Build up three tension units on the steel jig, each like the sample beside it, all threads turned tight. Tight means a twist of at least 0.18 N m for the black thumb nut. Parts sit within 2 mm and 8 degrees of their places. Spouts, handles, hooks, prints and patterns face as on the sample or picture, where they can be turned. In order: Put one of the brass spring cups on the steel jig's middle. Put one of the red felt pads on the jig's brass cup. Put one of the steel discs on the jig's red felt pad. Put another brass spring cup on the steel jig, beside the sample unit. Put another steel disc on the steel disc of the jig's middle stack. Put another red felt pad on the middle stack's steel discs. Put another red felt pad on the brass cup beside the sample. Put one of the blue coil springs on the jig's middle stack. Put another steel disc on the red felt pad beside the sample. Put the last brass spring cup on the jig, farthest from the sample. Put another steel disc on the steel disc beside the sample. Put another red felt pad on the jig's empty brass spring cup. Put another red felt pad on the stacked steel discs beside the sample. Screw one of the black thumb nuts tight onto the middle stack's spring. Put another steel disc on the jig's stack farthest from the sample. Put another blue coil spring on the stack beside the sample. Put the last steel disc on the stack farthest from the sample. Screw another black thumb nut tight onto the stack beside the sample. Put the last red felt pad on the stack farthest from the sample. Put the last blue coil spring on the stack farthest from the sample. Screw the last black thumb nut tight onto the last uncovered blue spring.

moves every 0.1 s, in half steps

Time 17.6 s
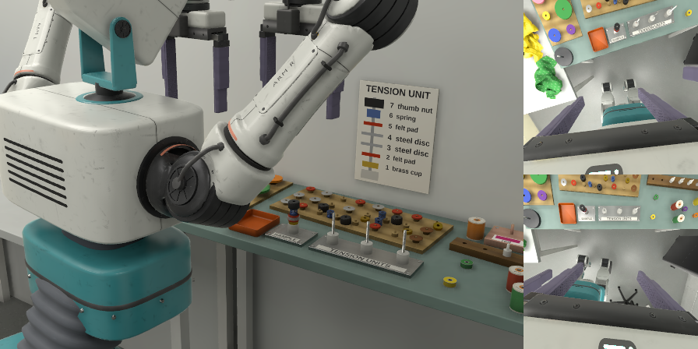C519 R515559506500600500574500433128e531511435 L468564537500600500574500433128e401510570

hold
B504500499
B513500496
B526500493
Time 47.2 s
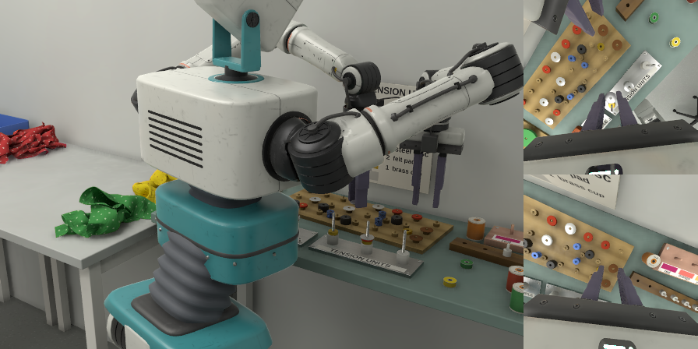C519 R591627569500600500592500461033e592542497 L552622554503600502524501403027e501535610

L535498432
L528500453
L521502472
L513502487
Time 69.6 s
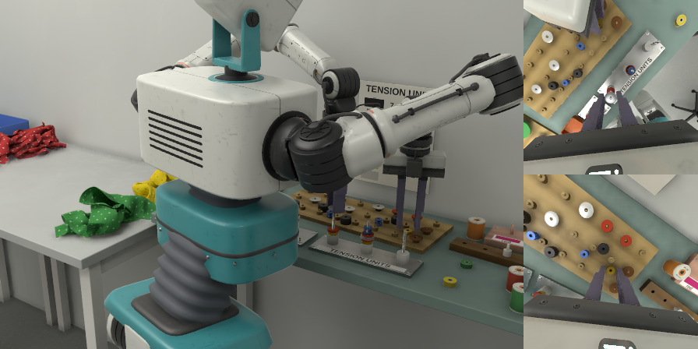C519 R582641567500600500598500480027e594546498 L539625555500600500524500403028e497533613

R500520500 L496516499
R500512500500500500488 L500516498
R500506500 L500518500
L500522500
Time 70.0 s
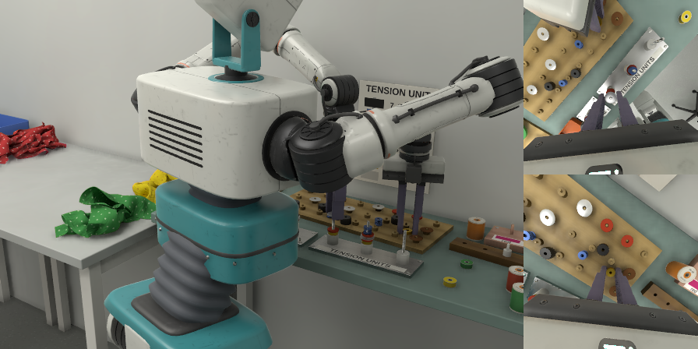C519 R582643567500600500598500480021e594547499 L538629555500600500524500403028e498535613

L500528500e510508494
L500532500e510508494
R500500500500500500493 L500528500e509510496
L500522500500500500510e507508498
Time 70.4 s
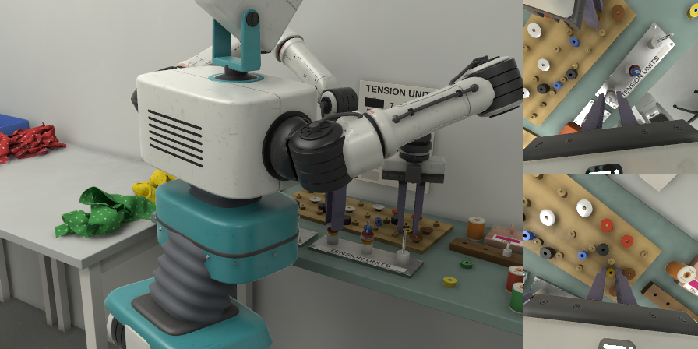C519 R582643567500600500598500480021e594547499 L538635555500600500524500403028e500537612

R500498500 L500512500500500500509
R500494500 L500504500
R500482500
R499468496
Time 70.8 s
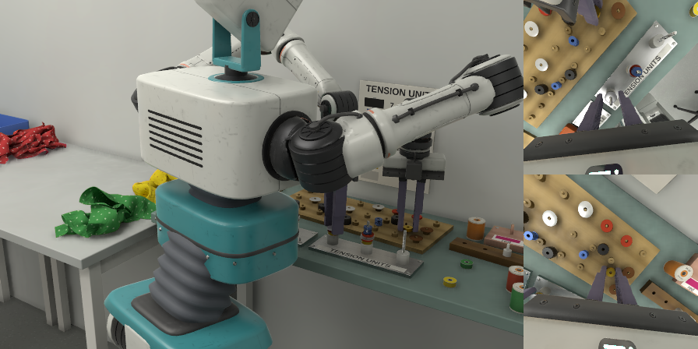C519 R582640567500600500598500480021e594546498 L538636555500600500524500403037e501537612

R494446480500504500500
R487430460500510500500 L500496500
R480432436500514500500e494458431 L500482500
R476444418500514502500e493464418 L500468500
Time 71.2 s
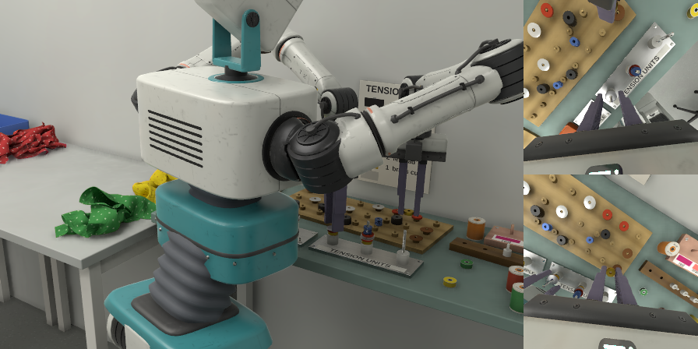C519 R579627556500600501596500473021e593539488 L538633555500600500524500403037e500537612

R474460410498514501500 L500454502
R474472410498514501500 L500448508
R477484423498512501500 L498462534
R483494442498510501500 L495484565
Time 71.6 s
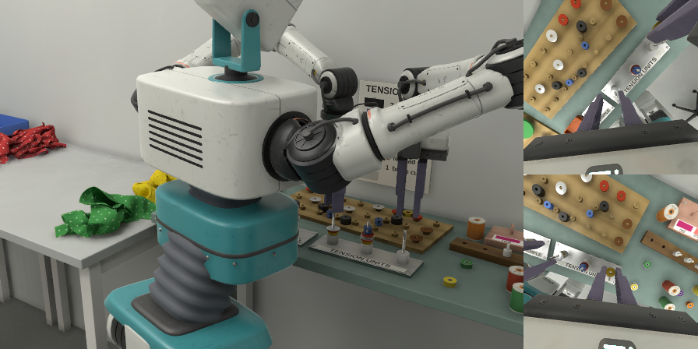C519 R573621539500600501593500464021e592537469 L538624560500600500524500403037e495533615

R488500464 L494502587
R494502480498502500500 L493512599e448512555
R498502491 L492520601e447516551
L493522599e448520547
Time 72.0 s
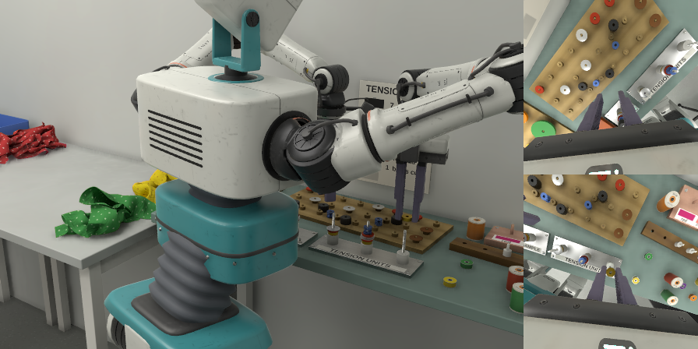C519 R572621535500600500592500462021e592537464 L536627581500600499524499403037e484536628

L493524599e449524543
L493524599e452524538
L492526595e455524532
L494526587
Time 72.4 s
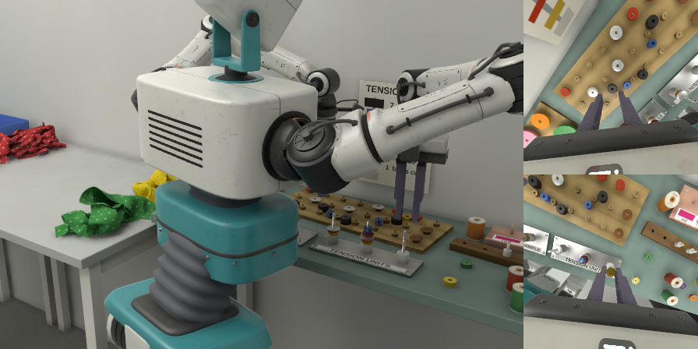C519 R572621535500600500592500462021e591538464 L534633603500600499524499403037e472542636

L496522569
L497516549
L497508530
L498504516
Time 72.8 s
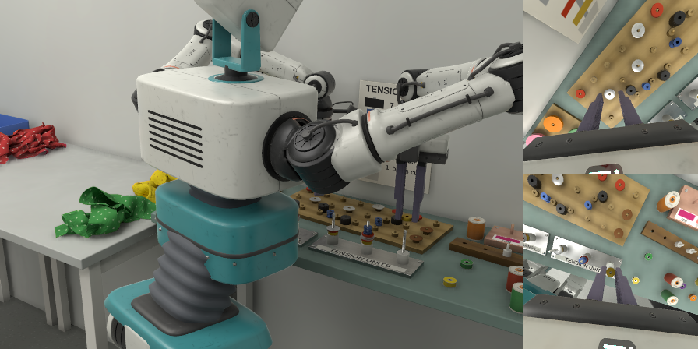C519 R572621535500600500592500462021e591538464 L534636612500600500524500403037e467546640

L501502506
L501502502
hold
hold
R496508493e499498496 L499508498
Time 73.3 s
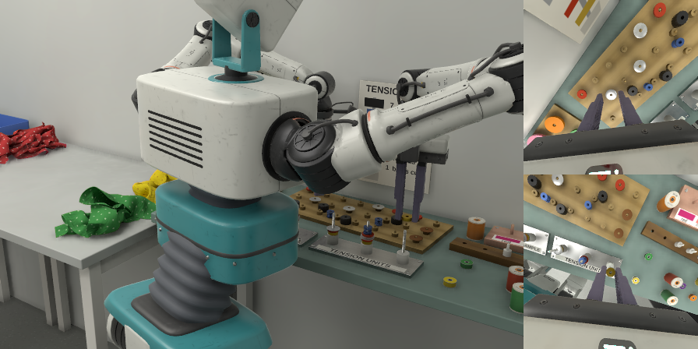C519 R572621535500600500592500462021e591538464 L534636613500600500524500403037e467546640

R493516486e498500491 L499516498
R496516489 L498522500
R499514494 L500522500
R499514498 L500516500
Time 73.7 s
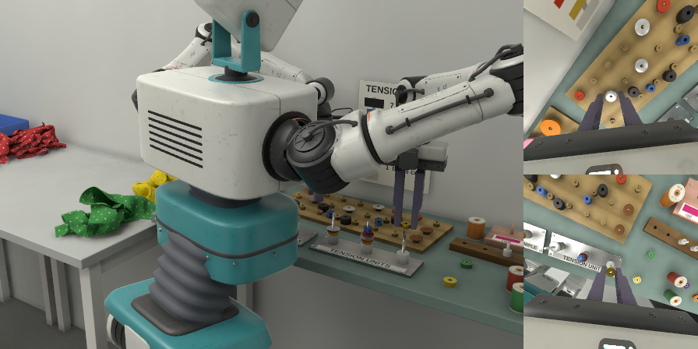C519 R571625533500600500592500462021e591538463 L533640613500600500524500403037e468548640

R498516500 L500510500500500500485
R500522500
R500530500
R500538500
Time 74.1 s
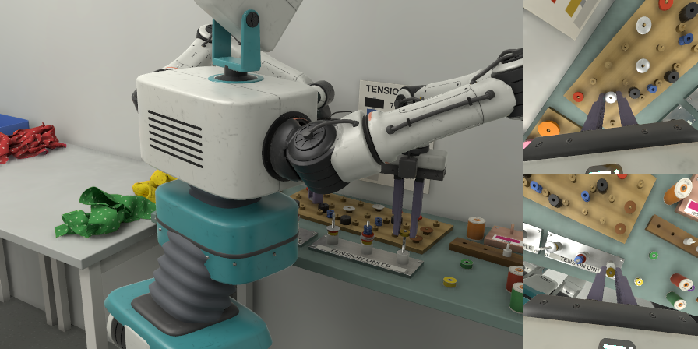C519 R571630533500600500592500462021e593540464 L533642613500600500524500403027e468549640

R500542500
R500536500e513528505 L500500500500500500494
R500528500500500500512e512528501
R500516500 L500500500
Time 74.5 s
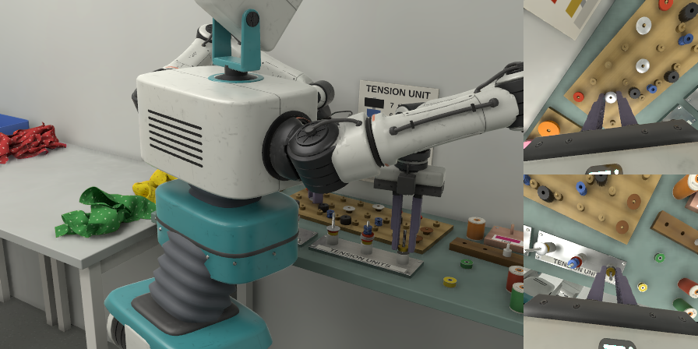C519 R571637532500600500593500462021e595545466 L533642613500600500524500403027e468548640

R500506500 L500496500
L500488500
L500480498
R500498500 L501466486
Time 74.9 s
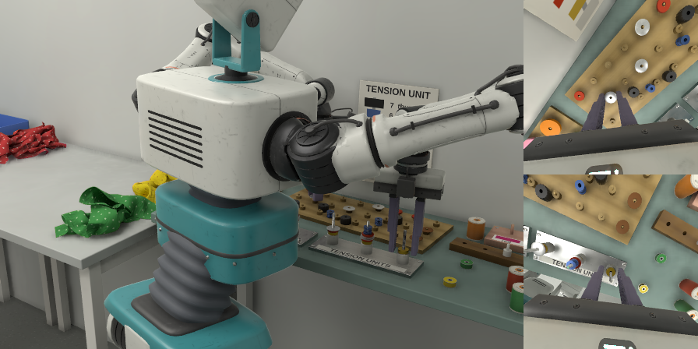C519 R571638532500600500592500462033e595546466 L533639612500600500524500403027e468547640

R500494500 L503456470e507472487
R500482500 L508456450e519468482
R500468500 L510460434e528470478
R501452502 L510466424e535474473
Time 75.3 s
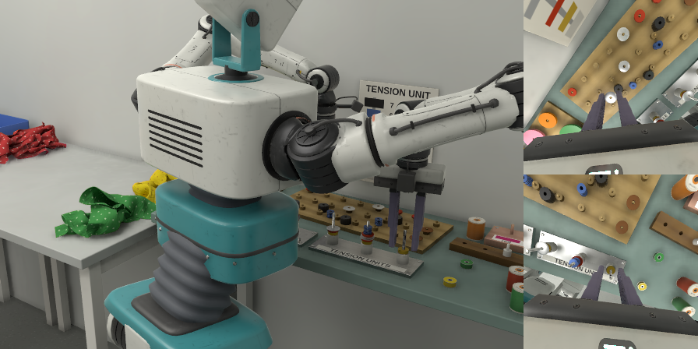C519 R571634533500600500592500462033e595544465 L535630602500600500524500403027e471541637

R502442507 L510472422e538476472
R506456534 L511476420e540478469
R511480564 L511480420e541480467
R514500588 L510484422e542484463
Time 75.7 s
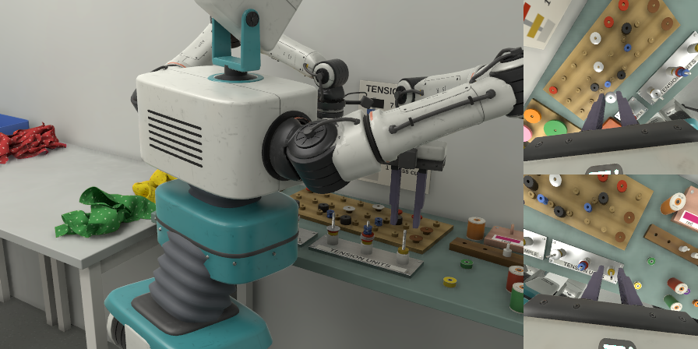C519 R573625540500600500592500462033e594540470 L537625585500600501524501403027e481536629

R517510599 L511486420e542486461
R516516603 L511488418e545486457
R518520605 L511490420e543488457
R518524603 L510494431e536492459
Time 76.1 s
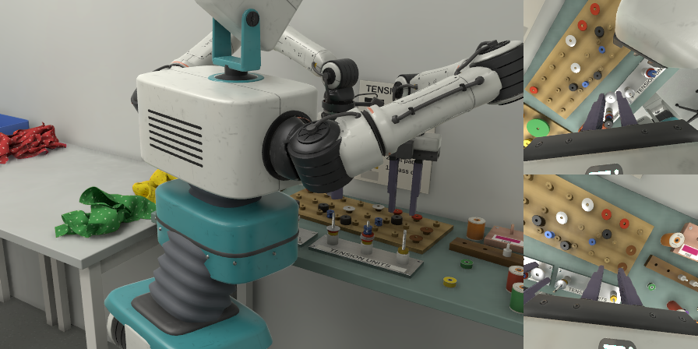C519 R576628562500600499592500462033e593540492 L540622567500600501524501403027e491533620

R518524603 L510498443e529494464
R517524601 L506500456
R517524592 L503502470
R513522573 L502502482
